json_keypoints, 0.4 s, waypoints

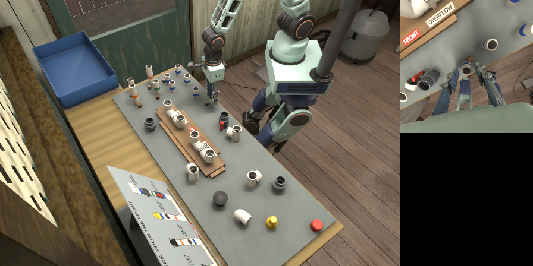R 345 144 75, 0 0 -100, 36 -93 0, 46. Base. Camera 362 1001 926, 3 -61 -79, -100 -3 -1
{"arm": {"points": [344.7, 143.4, 194.8, 332.9, 174.6, 74.8, 356.6, 112.6, 74.7]}, "base": [0.0, 0.0, 0.000]}

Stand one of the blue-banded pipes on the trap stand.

{"arm": {"points": [344.4, 143.3, 193.7, 339.9, 155.8, 73.7, 349.3, 131.2, 73.7]}, "base": [-0.1, 0.1, 0.000]}
